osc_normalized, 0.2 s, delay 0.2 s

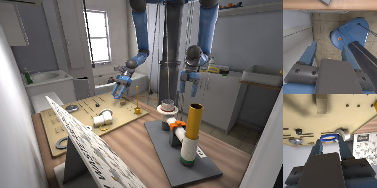R 394 -252 946, 67 -19 -72, 27 96 0, 46. L 308 155 971, 12 -3 -99, -64 -77 -5, 70. Base. Camera 1064 120 1268, -88 -28 -39, -30 95 -1

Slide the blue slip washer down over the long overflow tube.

[0.142, 0.216, 0.195, 0.000, 0.012, 0.063, 0.24, 0.000, 0.000, 0.000, 0.000, 0.000, 0.000, -0.49, 0.000, 0.000, 0.000]
